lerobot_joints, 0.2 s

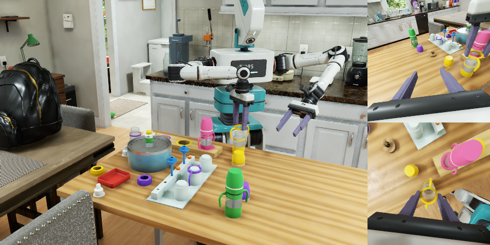R joints 97 39 -90 113 -83 92 149, 403 -140 143, -1 0 -100, -97 -25 1, 57. L joints 112 41 -131 107 -29 5 -54, 544 28 156, 40 -75 -53, -88 -47 0, 75. Torso joints 394. Base. Camera 1866 -760 715, -92 22 -33, 23 97 0
{"right_j1.pos": 97.4, "right_j2.pos": 39.4, "right_j3.pos": -90.5, "right_j4.pos": 112.8, "right_j5.pos": -82.8, "right_j6.pos": 91.7, "right_j7.pos": 149.3, "right_grip.pos": 44, "left_j1.pos": 111.5, "left_j2.pos": 40.8, "left_j3.pos": -130.7, "left_j4.pos": 106.6, "left_j5.pos": -28.7, "left_j6.pos": 4.8, "left_j7.pos": -53.9, "left_grip.pos": 59, "t1.pos": 394.3, "forward.pos": 0.0, "left.pos": 0.0, "turn_left.pos": 0.0}

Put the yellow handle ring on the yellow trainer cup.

{"right_j1.pos": 95.1, "right_j2.pos": 39.6, "right_j3.pos": -91.9, "right_j4.pos": 113.4, "right_j5.pos": -85.8, "right_j6.pos": 89.6, "right_j7.pos": 149.4, "right_grip.pos": 38, "left_j1.pos": 111.5, "left_j2.pos": 40.8, "left_j3.pos": -130.7, "left_j4.pos": 106.6, "left_j5.pos": -28.7, "left_j6.pos": 4.8, "left_j7.pos": -53.9, "left_grip.pos": 59, "t1.pos": 394.3, "forward.pos": 0.1, "left.pos": 0.0, "turn_left.pos": 0.0}
